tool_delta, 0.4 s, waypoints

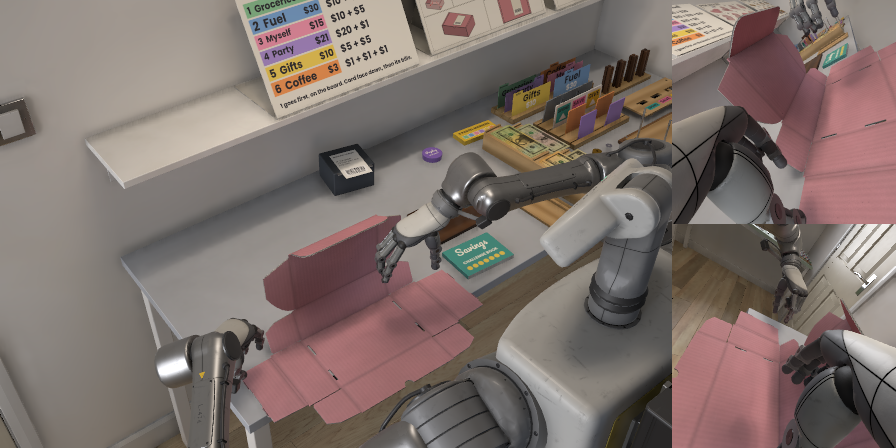R 124 1031 1103, -7 100 -2, -96 -7 -27, 95, tips 9 -6 134, 24 108 135, 6 103 135, -11 107 131. L -201 1126 956, 14 95 27, -42 30 -86, 31, tips 13 -18 135, 16 -84 136, 7 -47 80, -11 -43 72. Base. Camera 1198, -2 63 77, 100 3 0

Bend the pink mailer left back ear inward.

R500500500500500500476t499496499i495504499m500444448r500437444 L500500500500500500501t500500500i500500500m500501500r500500500
